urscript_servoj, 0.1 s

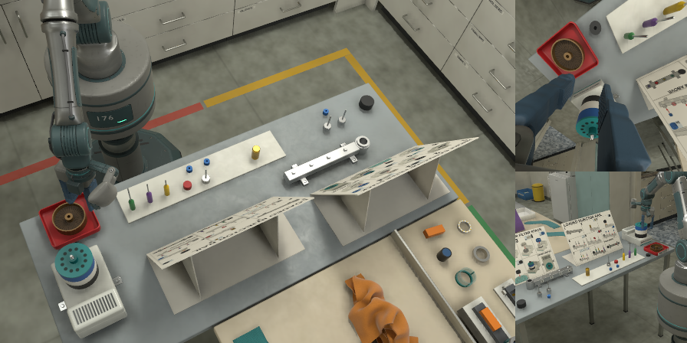R joints 8 24 102 -1 45 27, 593 -84 186, 15 -3 -99, 57 82 6, 43. Torso joints 199. Base. Camera 1268 51 1444, -46 22 -86, 28 96 9
servoj([0.1451, 0.4190, 1.7753, -0.0101, 0.7924, 0.4702])
rq_move(133)
set_torso([0.199])
set_base([0.000, 0.000, 0.0000])

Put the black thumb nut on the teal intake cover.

servoj([0.1248, 0.4103, 1.8701, -0.0121, 0.8019, 0.6408])
